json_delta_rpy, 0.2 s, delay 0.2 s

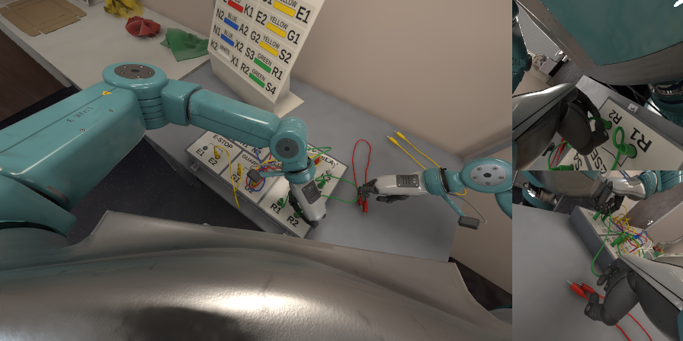R 326 -311 858, 1 0 -100, 15 99 0, 9, tips 18 30 106, 17 65 108, 7 43 74. L 236 -92 902, -1 -2 -100, 70 71 -2, 0, tips 18 -35 105, 19 -54 107, 6 -45 63. Base. Camera 124 9 1354, 44 6 -90, 14 -99 0

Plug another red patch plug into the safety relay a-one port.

{"right": {"position": {"x": -4.2, "y": -3.3, "z": 1.7}, "rotation": {"roll": -1.1, "pitch": 0.2, "yaw": 0.1}, "grip": 0.30, "thumb": {"thumb_x": -1.1, "thumb_y": -8.9, "thumb_z": 2.2}, "index": {"index_x": -1.1, "index_y": 10.8, "index_z": 3.0}}}
